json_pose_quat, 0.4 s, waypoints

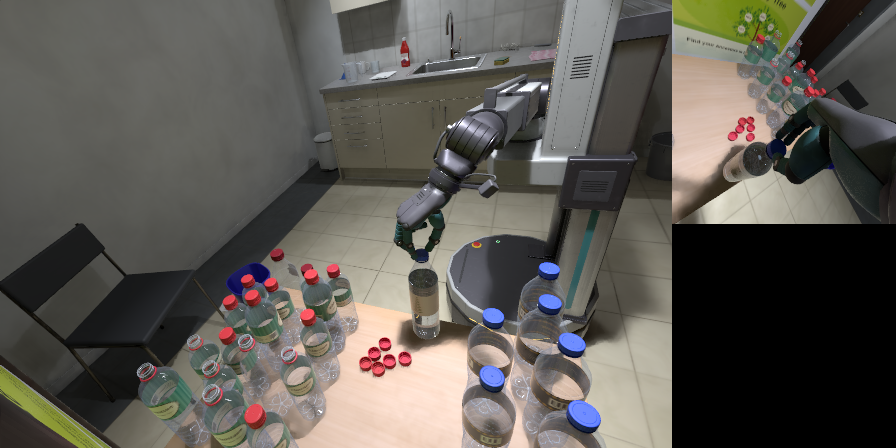R 209 773 978, -1 1 -100, 81 59 0, 19, tips 13 31 120, 23 66 123, 7 65 122, -8 30 74, -17 31 66. Camera 59 1276 1409, 47 -70 -54, -88 -44 -20
{"arm": {"position": [0.209, 0.773, 0.978], "rotation": [0.004, -0.454, -0.891, -0.001], "gripper": 0.019, "thumb": [0.013, 0.031, 0.120], "index": [0.023, 0.066, 0.123], "middle": [0.007, 0.065, 0.122], "ring": [-0.008, 0.030, 0.074], "little": [-0.017, 0.031, 0.066]}}

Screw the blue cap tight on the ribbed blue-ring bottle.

{"arm": {"position": [0.209, 0.774, 0.968], "rotation": [0.002, -0.488, -0.873, 0.002], "gripper": 0.004, "thumb": [0.015, 0.034, 0.120], "index": [0.023, 0.062, 0.122], "middle": [0.006, 0.062, 0.121], "ring": [-0.009, 0.030, 0.073], "little": [-0.017, 0.032, 0.067]}}
